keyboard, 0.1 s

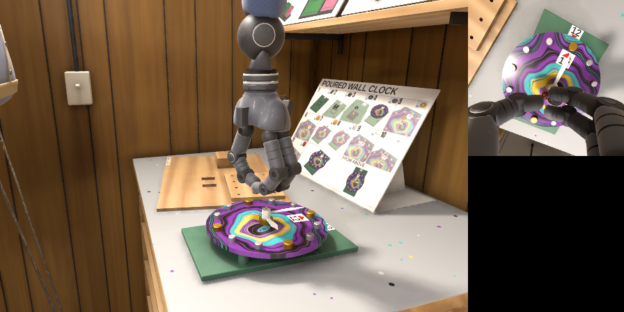R 47 234 618, 1 100 -1, 65 -2 -76, 2, tips 0 -15 159, 15 12 161, -15 8 159. Camera 337, 0 27 96, 100 0 0

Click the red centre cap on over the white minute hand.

> d1 f2 s4 x2
